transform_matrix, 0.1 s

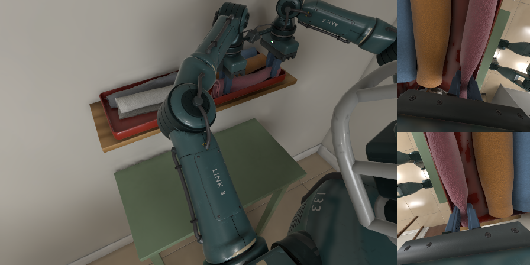R 540 -183 399, 4 -1 -100, 100 1 4, 16. L 537 -6 397, 4 0 -100, -100 0 -4, 14. Base. Camera 53 316 836, 60 -29 -75, -44 -90 -1
right matrix: -0.007 0.999 0.039 0.540 1.000 0.007 -0.006 -0.183 -0.006 0.039 -0.999 0.399; gripper: 0.016
left matrix: -0.001 -0.999 0.041 0.537 -1.000 0.001 0.002 -0.006 -0.002 -0.041 -0.999 0.397; gripper: 0.014
base: 0.000 0.000 0.000

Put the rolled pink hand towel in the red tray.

right matrix: -0.006 0.991 0.132 0.552 1.000 0.007 -0.006 -0.183 -0.007 0.132 -0.991 0.394; gripper: 0.014
left matrix: -0.001 -0.991 0.135 0.548 -1.000 0.001 0.002 -0.006 -0.003 -0.135 -0.991 0.393; gripper: 0.012
